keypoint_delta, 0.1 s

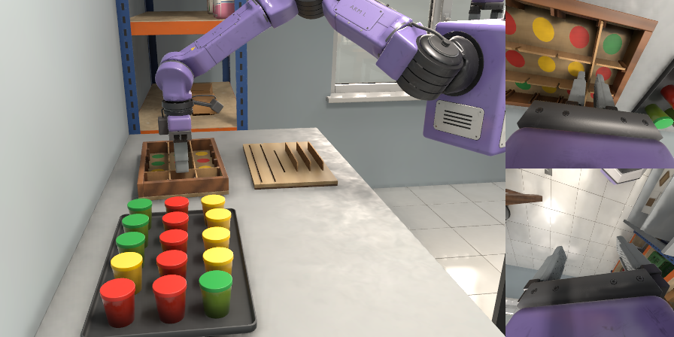R 709 124 1521, 0 100 0, -85 0 -53, 94. L -167 370 1033, 0 100 0, 18 0 -98, 20. Base. Camera 425, 0 35 94, 100 1 0

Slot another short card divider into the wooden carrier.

R500500500 L508467504498500500502500500 B500500500
